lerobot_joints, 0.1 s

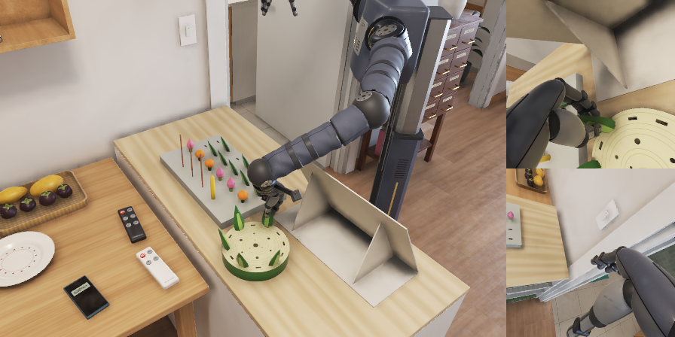R joints 145 56 -112 136 92 -78 78, 402 -181 455, 0 0 -100, 100 0 0, 96, tips 15 -12 123, 21 106 124, 4 106 125, -13 107 122, -28 104 102. L joints 64 74 -94 61 125 -80 -146, 406 546 93, 19 3 -98, 48 87 12, 7, tips 16 -37 125, 23 -58 125, 6 -58 126, -10 -41 62, -22 -40 56. Torso joints 821. Base. Camera 412 1485 959, 4 -80 -60, -100 -6 2
{"right_j1.pos": 144.7, "right_j2.pos": 55.9, "right_j3.pos": -112.0, "right_j4.pos": 135.7, "right_j5.pos": 91.8, "right_j6.pos": -78.0, "right_j7.pos": 77.7, "right_grip.pos": 100, "right_thumb_x.pos": 15.0, "right_thumb_y.pos": -12.0, "right_thumb_z.pos": 123.1, "right_index_x.pos": 21.1, "right_index_y.pos": 105.7, "right_index_z.pos": 124.2, "right_middle_x.pos": 3.9, "right_middle_y.pos": 106.2, "right_middle_z.pos": 125.3, "right_ring_x.pos": -12.5, "right_ring_y.pos": 106.7, "right_ring_z.pos": 121.6, "right_little_x.pos": -28.2, "right_little_y.pos": 104.4, "right_little_z.pos": 102.2, "left_j1.pos": 64.4, "left_j2.pos": 73.7, "left_j3.pos": -93.5, "left_j4.pos": 60.9, "left_j5.pos": 125.3, "left_j6.pos": -80.0, "left_j7.pos": -145.6, "left_grip.pos": 7, "left_thumb_x.pos": 15.5, "left_thumb_y.pos": -36.7, "left_thumb_z.pos": 124.5, "left_index_x.pos": 23.2, "left_index_y.pos": -58.4, "left_index_z.pos": 125.3, "left_middle_x.pos": 6.3, "left_middle_y.pos": -58.2, "left_middle_z.pos": 125.5, "left_ring_x.pos": -9.6, "left_ring_y.pos": -40.7, "left_ring_z.pos": 61.6, "left_little_x.pos": -21.6, "left_little_y.pos": -40.0, "left_little_z.pos": 56.1, "t1.pos": 821.0, "forward.pos": 0.0, "left.pos": 0.0, "turn_left.pos": 0.0}

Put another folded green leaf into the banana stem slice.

{"right_j1.pos": 144.7, "right_j2.pos": 55.9, "right_j3.pos": -111.9, "right_j4.pos": 135.7, "right_j5.pos": 91.8, "right_j6.pos": -78.0, "right_j7.pos": 77.7, "right_grip.pos": 100, "right_thumb_x.pos": 14.9, "right_thumb_y.pos": -11.9, "right_thumb_z.pos": 123.1, "right_index_x.pos": 21.1, "right_index_y.pos": 105.6, "right_index_z.pos": 124.3, "right_middle_x.pos": 3.9, "right_middle_y.pos": 106.2, "right_middle_z.pos": 125.3, "right_ring_x.pos": -12.6, "right_ring_y.pos": 106.7, "right_ring_z.pos": 121.6, "right_little_x.pos": -28.2, "right_little_y.pos": 104.3, "right_little_z.pos": 102.2, "left_j1.pos": 63.2, "left_j2.pos": 72.8, "left_j3.pos": -93.5, "left_j4.pos": 59.7, "left_j5.pos": 125.7, "left_j6.pos": -79.2, "left_j7.pos": -146.5, "left_grip.pos": 0, "left_thumb_x.pos": 15.4, "left_thumb_y.pos": -41.2, "left_thumb_z.pos": 123.2, "left_index_x.pos": 23.6, "left_index_y.pos": -57.3, "left_index_z.pos": 125.3, "left_middle_x.pos": 6.2, "left_middle_y.pos": -56.2, "left_middle_z.pos": 124.7, "left_ring_x.pos": -9.7, "left_ring_y.pos": -40.8, "left_ring_z.pos": 61.3, "left_little_x.pos": -20.9, "left_little_y.pos": -39.5, "left_little_z.pos": 56.4, "t1.pos": 821.0, "forward.pos": 0.0, "left.pos": 0.0, "turn_left.pos": 0.0}
